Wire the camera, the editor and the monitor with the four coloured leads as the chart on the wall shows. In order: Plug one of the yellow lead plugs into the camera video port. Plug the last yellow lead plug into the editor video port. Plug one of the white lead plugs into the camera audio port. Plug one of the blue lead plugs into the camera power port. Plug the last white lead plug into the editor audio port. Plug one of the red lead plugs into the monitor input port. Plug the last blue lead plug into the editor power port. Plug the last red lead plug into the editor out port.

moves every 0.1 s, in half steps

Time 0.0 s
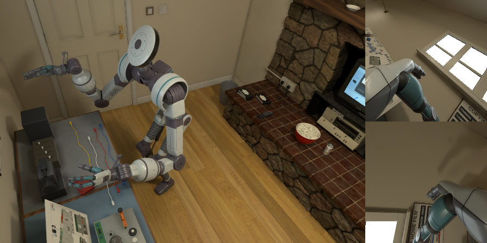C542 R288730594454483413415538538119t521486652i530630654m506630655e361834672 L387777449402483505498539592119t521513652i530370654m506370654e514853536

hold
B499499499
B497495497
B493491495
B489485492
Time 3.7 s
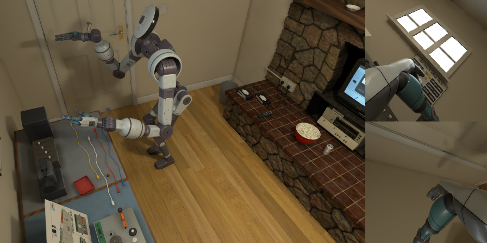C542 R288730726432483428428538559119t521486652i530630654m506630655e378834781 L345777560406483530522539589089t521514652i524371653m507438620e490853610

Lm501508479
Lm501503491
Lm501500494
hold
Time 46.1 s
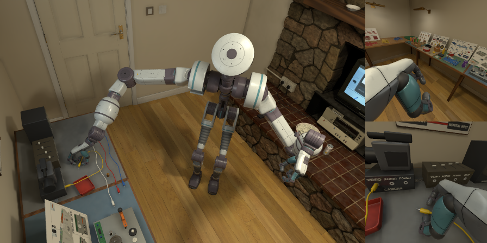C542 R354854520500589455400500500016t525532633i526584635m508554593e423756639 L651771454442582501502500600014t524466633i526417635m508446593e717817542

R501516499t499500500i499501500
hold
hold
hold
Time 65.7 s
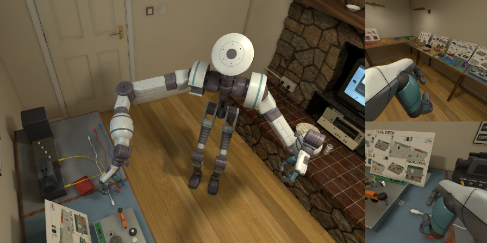C542 R421842462520589459410500456014t524534633i526583635m509554593e426766607 L651771455442582501502500600014t524466633i526417635m508446593e717817542

R508540447500494500500
R507540458
R504536475
R500530492499500501500
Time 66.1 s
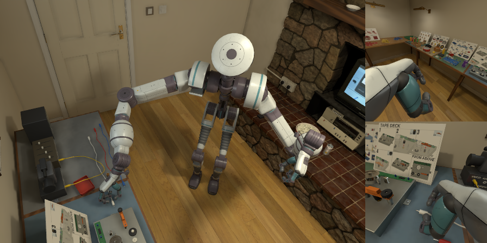C542 R422850453522589460412501453014t524534633i526583635m509554593e429770598 L651771454443582501502500600014t524466633i526417635m508446593e717817542

R500524497
R499522501
R500518500500500500500
hold
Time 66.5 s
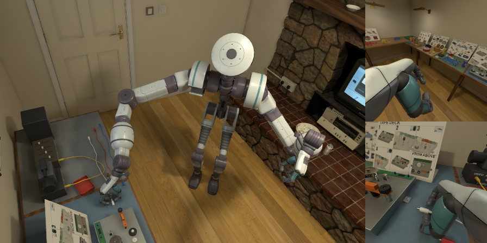C542 R422854453522589460412500453013t525535633i526582635m509554593e430772598 L651771454442582501502500600014t524466633i526417635m508446593e717817542

R500512500
hold
Rt499499501
Ri499500501
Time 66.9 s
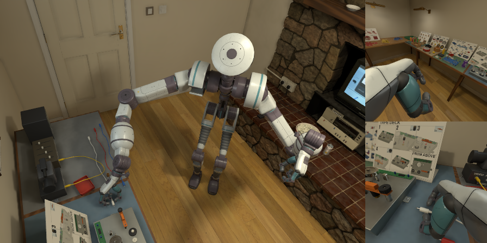C542 R422854453522589460412500453013t525535633i526582635m509554593e430773597 L651771454442582501502500600014t524466633i526417635m508446593e717817542

R500508500
R500504500t498499501
R499504501t499503500i500497500
Rt500505500i501495500
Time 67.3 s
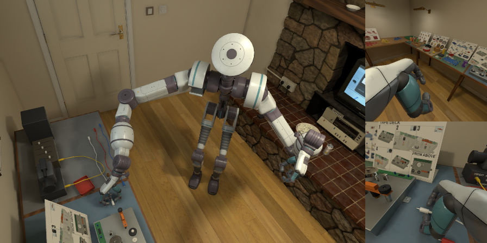C542 R422854453522589460412500453013t524534633i526582635m509554593e430772597 L651771454442582501502500600014t524466633i526417635m508446593e717817542

R500504500
Ri501495500
Ri500495500
Ri500495500
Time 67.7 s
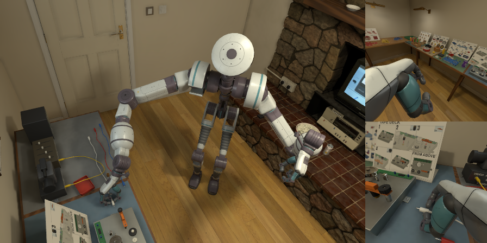C542 R422854453522589460412500453005t525539633i527575635m509554593e430772597 L651771454442582501502500600014t524466633i526417635m508446593e717817542

Rt499502500i500495500
Rt499503500i500495500
Rt499504500i500495500
Rt500499500i500499500
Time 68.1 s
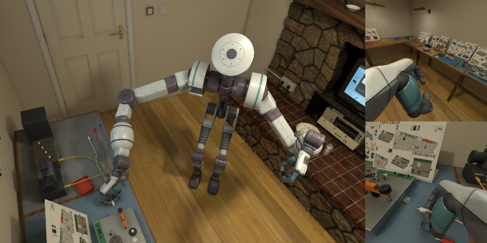C542 R422854453522589460412500453001t524541633i527570636m509554593e430772597 L651771454442582501502500600014t524466633i526417635m508446593e717817542

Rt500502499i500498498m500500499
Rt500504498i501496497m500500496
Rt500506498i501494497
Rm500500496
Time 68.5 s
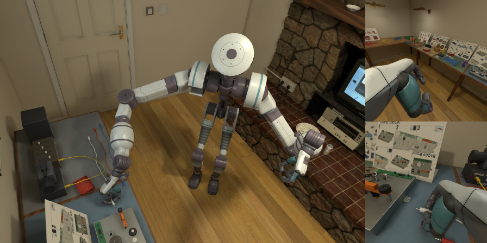C542 R422854453522589460412500453000t525541632i527569635m509554590e430773597 L651771454442582501502500600014t524466633i526417635m508446593e717817542

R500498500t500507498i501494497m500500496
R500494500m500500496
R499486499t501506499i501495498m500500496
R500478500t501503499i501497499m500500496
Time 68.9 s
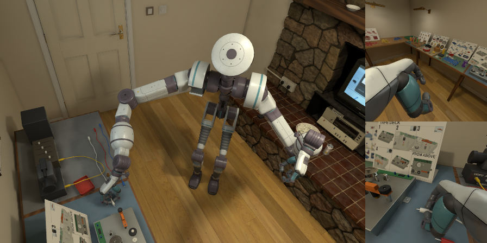C542 R422853453522589460412500453000t524542633i527568635m509554586e429772598 L651771454442582501502500600014t524466633i526417635m508446593e717817542

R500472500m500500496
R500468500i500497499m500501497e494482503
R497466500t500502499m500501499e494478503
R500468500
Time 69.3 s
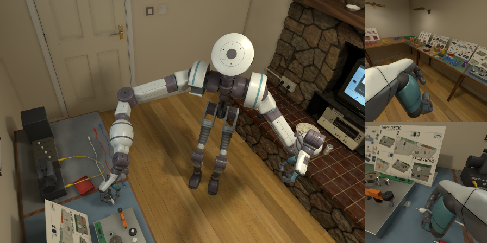C542 R422847453521589460412500453000t524542633i527569636m509555581e428769599 L651771454442582501502500600014t524466633i526417635m508446593e717817542

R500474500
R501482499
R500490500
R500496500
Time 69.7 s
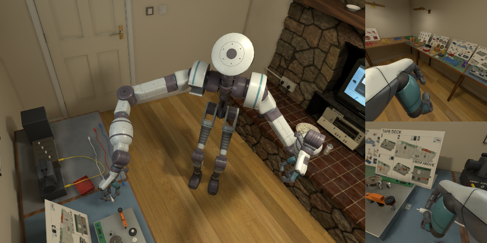C542 R422843453522589460412500453000t524542633i527568636m509555581e428767599 L651771454442582501502500600014t524466633i526417635m508446593e717817542

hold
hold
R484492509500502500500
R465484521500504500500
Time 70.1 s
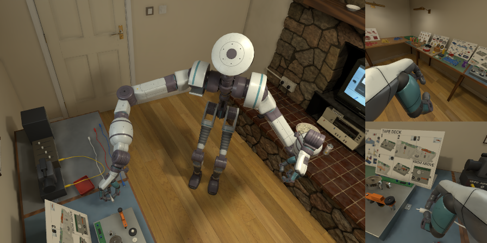C542 R421842453522589460412500453000t524542633i527568636m509555581e428767600 L651771454442582501502500600014t524466633i526417635m508446593e717817542

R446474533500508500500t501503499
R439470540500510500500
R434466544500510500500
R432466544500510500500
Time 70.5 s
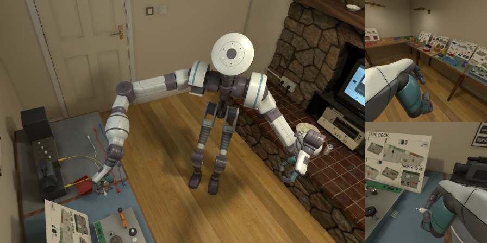C542 R409837461519589459409500459000t525542633i527568636m509555581e426763607 L651771454442582501502500600014t524466633i526417635m508446593e717817542

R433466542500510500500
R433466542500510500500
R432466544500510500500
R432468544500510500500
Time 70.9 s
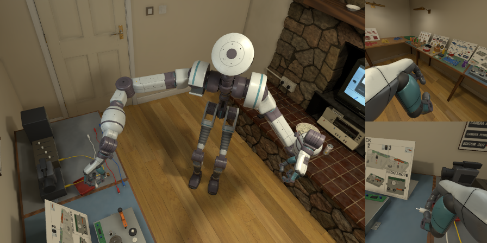C542 R397831468516589457407500464000t525542633i527568636m509555581e424759615 L651771454442582501502500600014t524466633i526417635m508446593e717817542

R432468544500510500500
R432466544500510500500
R432464541501512499500e495474524
R436466540501514499500
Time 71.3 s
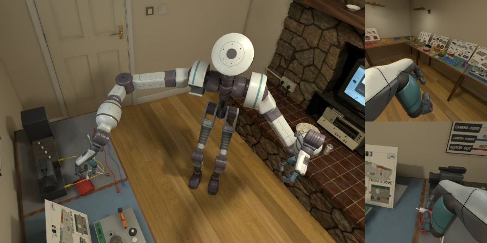C542 R382823478513589456404500472000t525542633i527568636m509555581e423755621 L651771454442582501502500600014t524466633i526417635m508446593e717817542

R453468532502522496500
R474470522502530493500
R487472512502536490500
R490478509503538489500i501496498m500500499
